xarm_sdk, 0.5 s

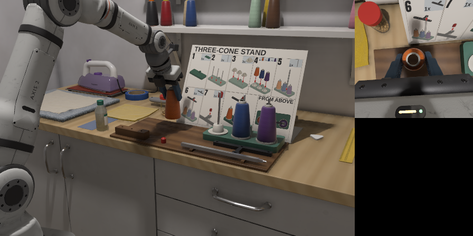R 690 -193 121, 46 -14 -87, -29 -96 0, 45. Camera -449 -511 421, 92 24 -31, 25 -97 -1
arm.set_servo_cartesian([689.8, -193.1, 120.5, 179.9, -29.1, -16.9])
arm.set_gripper_position(344)

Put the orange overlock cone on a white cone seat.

arm.set_servo_cartesian([654.0, -268.2, 205.9, 180.1, -29.0, -24.3])
arm.set_gripper_position(271)
